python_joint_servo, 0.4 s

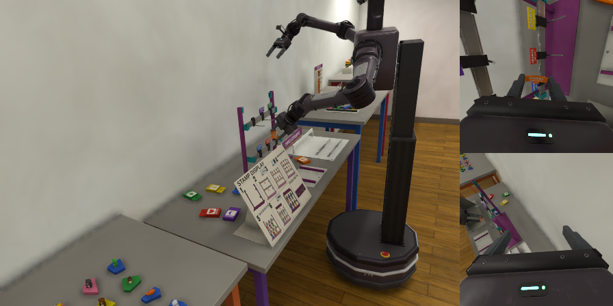R joints 116 60 -94 89 -59 23 83, 628 -223 582, 51 54 -66, 75 -66 4, 110. L joints -4 74 -25 121 -23 -26 -15, 490 255 240, 66 -25 -71, -66 24 -71, 48. Torso joints 848. Base. Camera 39 1716 800, 41 -82 -39, -91 -40 -11
right.servo_j([2.020, 1.048, -1.634, 1.562, -1.034, 0.399, 1.456])
right.gripper.move(0.110)
left.servo_j([-0.063, 1.288, -0.429, 2.115, -0.396, -0.451, -0.258])
left.gripper.move(0.048)
torso.move(0.848)
base.move(0.000, 0.000, 0.000)

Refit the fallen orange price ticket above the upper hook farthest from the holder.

left.servo_j([-0.065, 1.311, -0.326, 2.144, -0.463, -0.440, 0.116])
left.gripper.move(0.047)
